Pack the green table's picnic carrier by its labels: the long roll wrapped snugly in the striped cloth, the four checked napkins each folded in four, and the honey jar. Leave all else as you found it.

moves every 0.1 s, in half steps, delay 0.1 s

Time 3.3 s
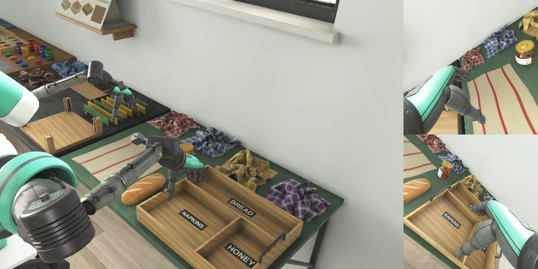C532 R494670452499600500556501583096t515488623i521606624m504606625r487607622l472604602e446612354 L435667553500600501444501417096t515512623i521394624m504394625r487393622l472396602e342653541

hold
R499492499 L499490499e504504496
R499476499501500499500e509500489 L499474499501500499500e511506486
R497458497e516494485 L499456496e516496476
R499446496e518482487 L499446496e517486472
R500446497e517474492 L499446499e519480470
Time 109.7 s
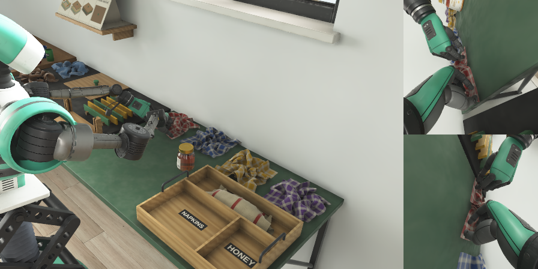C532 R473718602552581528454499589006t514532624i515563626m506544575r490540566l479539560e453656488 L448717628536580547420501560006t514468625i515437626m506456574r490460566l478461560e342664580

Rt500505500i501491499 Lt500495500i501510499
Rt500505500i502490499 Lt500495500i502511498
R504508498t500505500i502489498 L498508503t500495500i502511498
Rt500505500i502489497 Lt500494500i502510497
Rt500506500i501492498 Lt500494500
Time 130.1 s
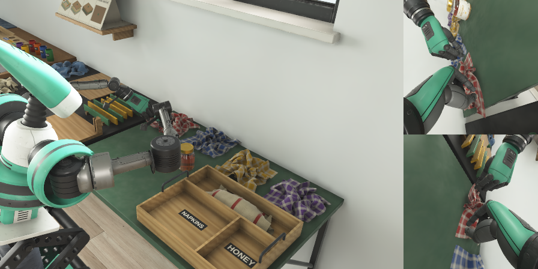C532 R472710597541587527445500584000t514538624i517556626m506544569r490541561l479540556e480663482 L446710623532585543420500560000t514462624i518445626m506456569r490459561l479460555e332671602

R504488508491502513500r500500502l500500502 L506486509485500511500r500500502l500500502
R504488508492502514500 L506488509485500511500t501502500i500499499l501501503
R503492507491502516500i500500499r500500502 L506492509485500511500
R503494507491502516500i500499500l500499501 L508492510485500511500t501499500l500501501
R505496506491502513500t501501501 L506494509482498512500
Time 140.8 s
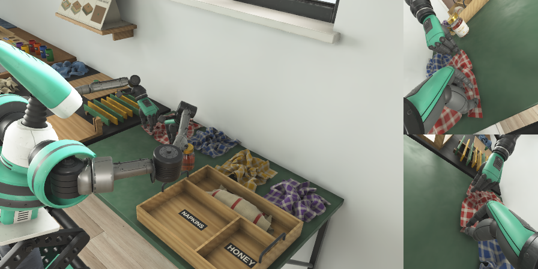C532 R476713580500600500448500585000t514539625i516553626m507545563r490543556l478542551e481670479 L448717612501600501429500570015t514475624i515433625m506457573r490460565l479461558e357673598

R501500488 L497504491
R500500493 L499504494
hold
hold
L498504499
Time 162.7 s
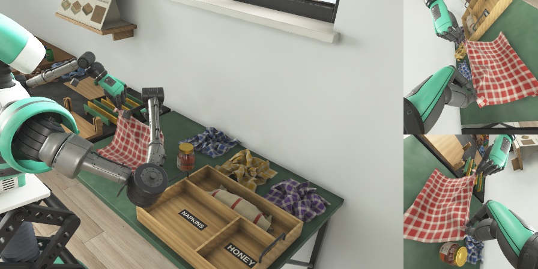C532 R464675541529594518448500585000t514539625i516553626m507545563r490543556l478542551e471657435 L425674580517594530414499551000t515464625i518450625m506455563r490457556l478458551e321660584

R526526525502504497500 L525526527504496498500
R526526525502504497500 L526526525504496498500
R525526527502504497500 L526526525504496498500
R526526525502504497500 L526526525504496498500
R526526525503504495500 L525526527504496498500
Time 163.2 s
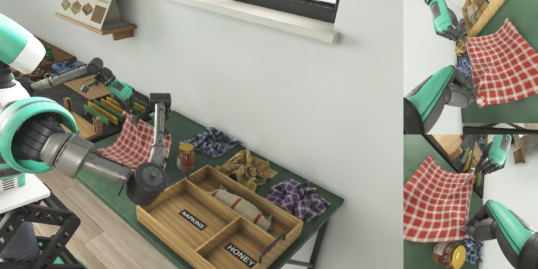C532 R472682548532593518451500587000t514539625i516553626m507545563r490543556l478542551e470659440 L432681587517593533412499548000t515464625i518450625m506455563r490457556l478458551e325663583

R525524527 L525526527502496497500
R525524527502504497500 L525524527504496498500
R521520522 L520520521504498498500
R514514515501502496500 L514514515504498498500
R508506506 L507508507
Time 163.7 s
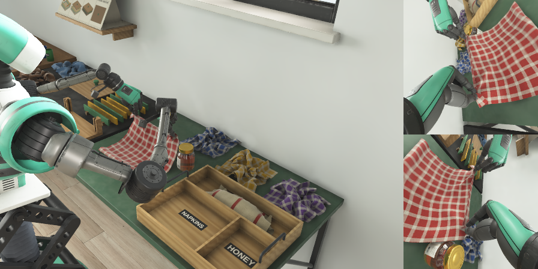C532 R478689555535592518454500589000t514539625i516553626m507545563r490543556l478542551e469662445 L439687594517592536411499546000t515464625i518450625m506455563r490457556l478458551e330665582

hold
hold
hold
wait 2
R493492495 L493492495
R487482491 L488482489
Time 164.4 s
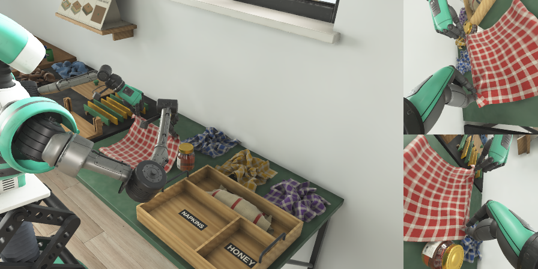C532 R480689556536591519454500589000t514539625i516553626m507545563r490543556l478542551e468662446 L440688595518591537411499545000t515464625i518450625m506455563r490457556l478458551e330665582

R480472484501498503500 L480472484497502501500
R475466480 L475468480
R471466478498498503500 L471464478496502502500
R471464478498498503500 L471464478496504502500
R471464478498496503500 L473464479
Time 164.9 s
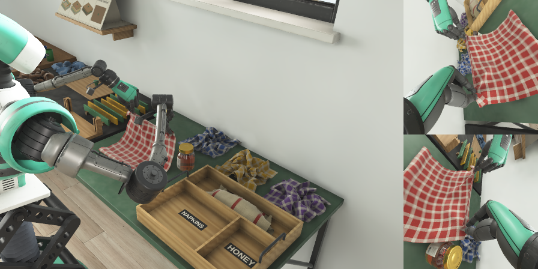C532 R475684553535592519453500588000t514539625i516553626m507545563r490543556l478542551e469660443 L435683591518592536411500546000t515464625i518450625m506455563r490457556l478458551e326663583

R471464478 L474464477497502501500
R471464478499498502500 L471464478496502502500
R471464478498498503500 L473464476496504502500
R474464477498496503500 L473464476
R474464477498496503500 L474464477497502501500
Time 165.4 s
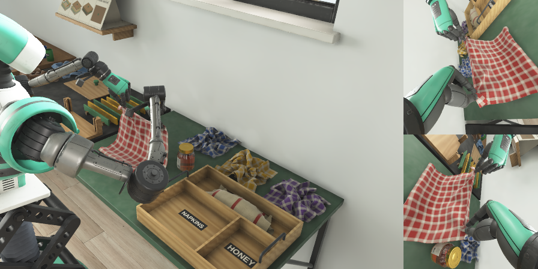C532 R467673546532593519451500587000t514539625i516553626m507545563r490543556l478542551e471657440 L427672585518593532413500549000t515464625i518450625m506455563r490457556l478458551e322660585

R473464476 L474464477496502502500
R473464476498498503500 L473464476496504502500
R474466475498498503500 L474464475
R474466475499498502500 L474464477499502502500
R474464475499498502500 L475466476498502503500
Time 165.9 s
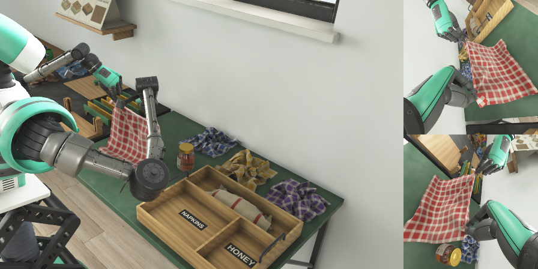C532 R460665540530594518449500586000t514539625i516553626m507545563r490543556l478542551e472654438 L421664579518594530414500551000t515464625i518450625m506455563r490457556l478458551e319657586

R475464476e507478493 L474466475
R475464476499498502500e507478493 L474464475497502501500
R474464475499498502500e505486493 L474464475
R474466475498498503500 L475464473499502502500
R475466473498498503500 L475466473499502502500
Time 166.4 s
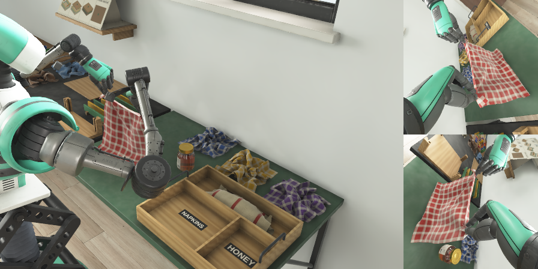C532 R453655533528594518447500585000t514539625i516553626m507545563r490543556l478542551e473650436 L413654572517594528415500552000t515464625i518450625m506455563r490457556l478458551e317654587

R475466473499498502500 L476466474497502501500
R475466473499498502500 L475466473497502501500
R475466473498498503500 L475466473498502503500
R472466474 L472466474498502503500
R472468474498500503500 L472468474496502502500
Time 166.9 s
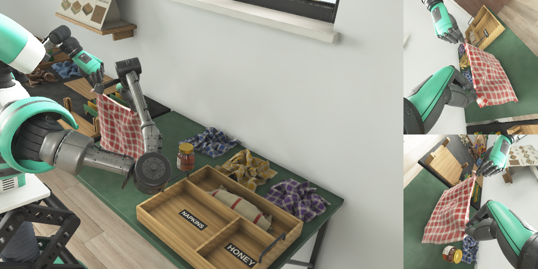C532 R446646526526595517446500584000t514539625i516553626m507545563r490543556l478542551e474646435 L406645565517595526415500553000t515464625i518450625m506455563r490457556l478458551e317650589

R474470475498500503500 L475470473496500502500
R479476478498500503500 L479476478496500502500
R484484481498500503500 L484482484496500502500
R491492489 L491492492
hold
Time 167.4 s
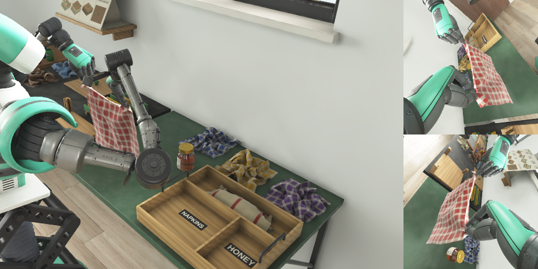C532 R440639520524596516446500584000t514539625i516553626m507545563r490543556l478542551e475643435 L400638559515596523416500554000t515464625i518450625m506455563r490457556l478458551e318647590

hold
hold
hold
hold
hold
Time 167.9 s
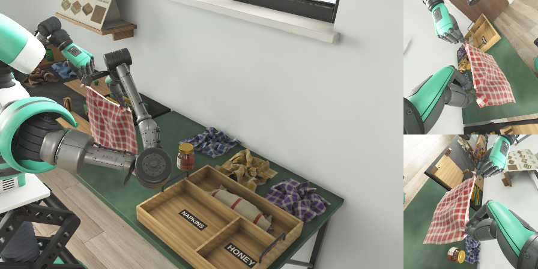C532 R439639519523596515446500584000t514539625i516553626m507545563r490543556l478542551e475643435 L400638558515596523416500554000t515464625i518450625m506455563r490457556l478458551e318647590

hold
hold
hold
hold
hold
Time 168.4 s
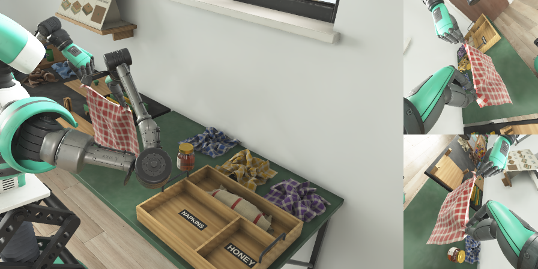C532 R439639519523596515446500584000t514539625i516553626m507545563r490543556l478542551e475643435 L400638558515596523416500554000t515464625i518450625m506455563r490457556l478458551e318647590

hold
hold
hold
hold
R502506504 L502506501
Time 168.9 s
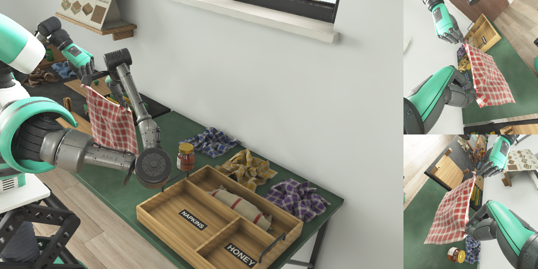C532 R439639519523596515446500584000t514539625i516553626m507545563r490543556l478542551e475643435 L400638558515596523416500554000t515464625i518450625m506455563r490457556l478458551e318647590

R505514506500498500500 L505514506
R511524512 L510522510
R516528516 L514526515502500501500
R518530517 L518530517
R519530518 L519530518503500499500
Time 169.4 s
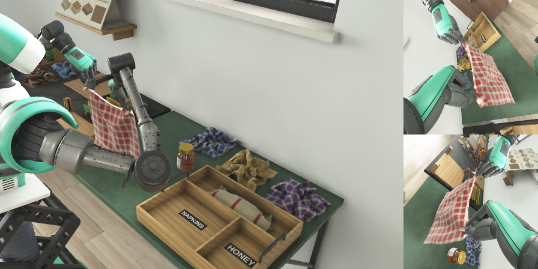C532 R441642521523596515445500583000t514539625i516553626m507545563r490543556l478542551e475645435 L402641560515596523416500554000t515464625i518450625m506455563r490457556l478458551e317648589

R519528518501500498500 L518528520
R518526520 L518526520502500497500
R518528520502500497500 L518528520
R520528521 L520528521
R521526519 L520526521503500499500
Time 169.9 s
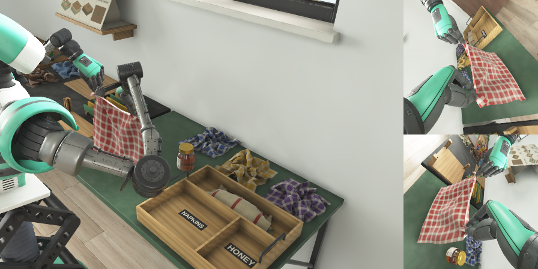C532 R446651527524596516445500583000t514539625i516553626m507545563r490543556l478542551e474649434 L407650565516596525416500554000t515464625i518450625m506455563r490457556l478458551e315652588

R521526519501500498500 L521526519
R521526519 L521526519502500497500
R518526520501500498500 L518526520
R520526521502502497500 L518526520503498499500
R520526521 L520526521503498499500
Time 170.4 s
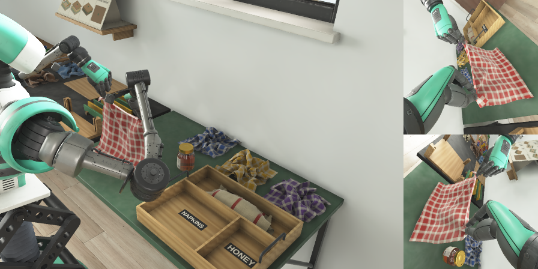C532 R452658532525595517445500583000t514539625i516553626m507545563r490543556l478542551e473652434 L413657571517595526416500554000t515464625i518450625m506455563r490457556l478458551e316655586

R521526519501502498500 L522526520
R520526521 L520526521501498498500
R520526521501502498500 L520526521
R520524521 L520526521501498498500
R521524519501502498500 L520526521
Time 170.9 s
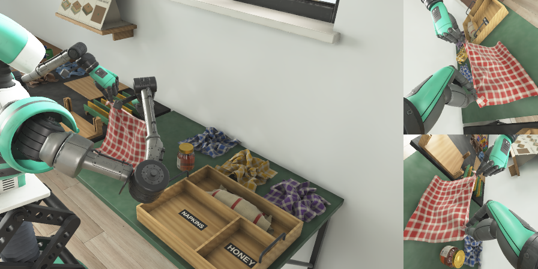C532 R457665538527595517446500584000t514539625i516553626m507545563r490543556l478542551e472654436 L418664577517595528415500552000t515464625i518450625m506455563r490457556l478458551e318657586

R521524522 L521524519501498498500
R521526522501502498500 L520524521503498499500
R521526519501502498500 L520526521503498499500
R521526519502502497500 L520526521
R520524521 L520526521501498498500
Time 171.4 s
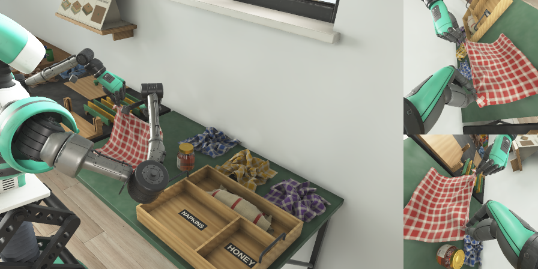C532 R463672543528594517447500585000t514539625i516553626m507545563r490543556l478542551e471657439 L423670582517594529414499551000t515464625i518450625m506455563r490457556l478458551e320660585

R520526521501502498500 L520524521502496497500
R520526521501504498500 L521526519
R520526521501504498500 L521526519503496499500
R520524521502504497500 L520526521503496499500
R520524521 L520524521504496498500
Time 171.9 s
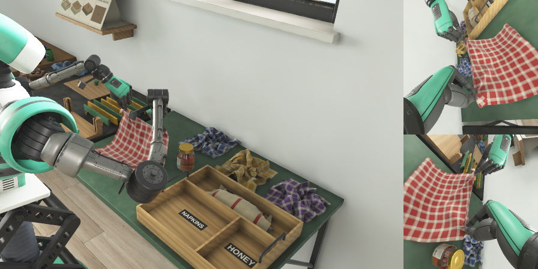C532 R469679549530594517450500586000t514539625i516553626m507545563r490543556l478542551e470659442 L429678588517594531413500549000t515464625i518450625m506455563r490457556l478458551e323662584

R521524519502504497500 L520524521
R516520516 L516520516501498498500
R512514511 L512514511501498498500
R505506506 L505506506
L501502503
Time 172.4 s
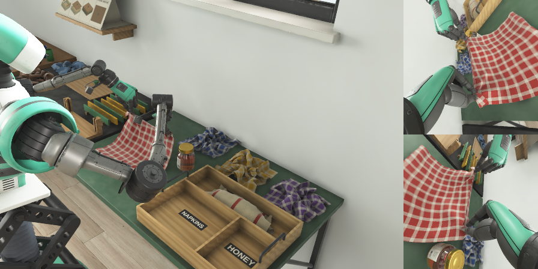C532 R473685554532593518452500588000t514539625i516553626m507545563r490543556l478542551e469661445 L434684592517593533412500547000t515464625i518450625m506455563r490457556l478458551e326664583

hold
hold
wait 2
R496492495 L496492495
R490484490 L490484490
R484476484499500502500 L483474486499500502500
